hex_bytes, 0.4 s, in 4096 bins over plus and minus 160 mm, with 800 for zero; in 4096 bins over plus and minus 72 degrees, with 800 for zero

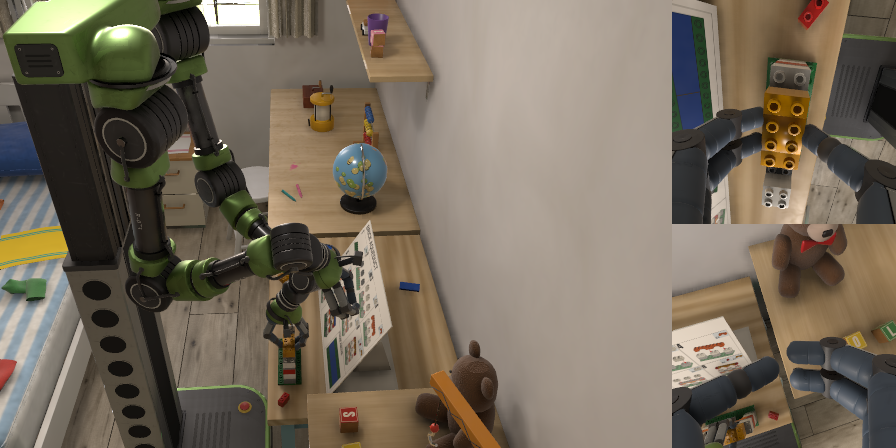R 57 892 884, 51 85 -13, -14 -7 -99, 6, tips 0 -12 129, 12 11 130, -12 11 131. L -100 1192 1050, 7 100 0, -99 7 -8, 25, tips 0 21 144, 12 -22 146, -12 -22 146. Base. Camera 1305, 1 61 80, 100 -2 0

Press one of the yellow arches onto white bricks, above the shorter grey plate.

800800800800800800F348008008008008008008008008007F87FE851800800800EAB800800800800800800800800800800800800
